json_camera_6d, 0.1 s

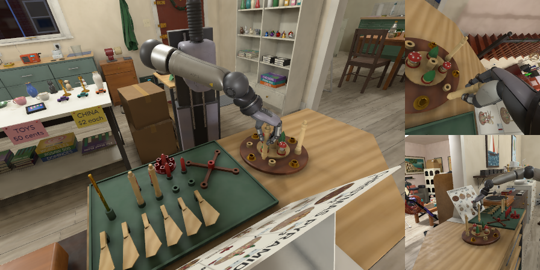R 201 10 596, 9 82 56, 97 6 -25, 9, tips 12 26 105, 18 49 106, 3 45 104, -11 41 102. Base. Camera 485, -7 -84 -54
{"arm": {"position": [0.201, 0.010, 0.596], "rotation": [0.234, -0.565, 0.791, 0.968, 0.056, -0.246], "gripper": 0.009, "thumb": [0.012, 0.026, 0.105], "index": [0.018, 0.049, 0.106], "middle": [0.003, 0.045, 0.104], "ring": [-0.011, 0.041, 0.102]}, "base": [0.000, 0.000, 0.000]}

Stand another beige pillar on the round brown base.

{"arm": {"position": [0.230, 0.012, 0.608], "rotation": [0.234, -0.564, 0.792, 0.967, 0.052, -0.249], "gripper": 0.000, "thumb": [0.014, 0.033, 0.103], "index": [0.017, 0.042, 0.103], "middle": [0.003, 0.044, 0.104], "ring": [-0.011, 0.041, 0.102]}, "base": [0.000, 0.000, 0.000]}
